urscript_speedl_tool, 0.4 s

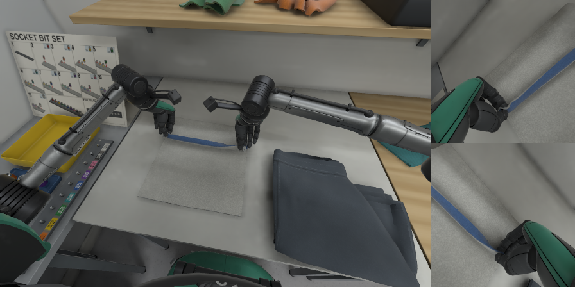R 70 441 335, -1 95 -31, 4 31 95, 0, tips 17 42 123, 20 57 126, 2 51 124, -12 47 122, -27 49 109. L -173 437 383, -10 95 -30, -30 -32 -90, 0, tips 12 -45 122, 17 -56 125, 4 -57 125, -12 -51 122, -27 -53 109. Base. Head 10 45. Camera 1286, -2 79 61, 100 2 0

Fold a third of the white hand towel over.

speedl(in_tool([0.000, -0.003, 0.004, 0.01, 0.00, 0.00]), a=5) # right
rq_move(255) # right
set_thumb([0.000, 0.000, 0.000]) # right
set_index([0.000, 0.000, 0.000]) # right
set_middle([0.000, 0.000, 0.000]) # right
set_ring([0.000, 0.000, 0.000]) # right
set_little([0.000, 0.000, 0.000]) # right
speedl(in_tool([-0.001, 0.000, 0.006, 0.00, 0.00, 0.00]), a=5) # left
rq_move(255) # left
set_thumb([0.000, 0.000, 0.000]) # left
set_index([0.000, 0.000, 0.000]) # left
set_middle([0.000, 0.000, 0.000]) # left
set_ring([0.000, 0.000, 0.000]) # left
set_little([0.000, 0.000, 0.000]) # left
set_base([0.000, 0.000, 0.000])
set_head([0.00, 0.00])
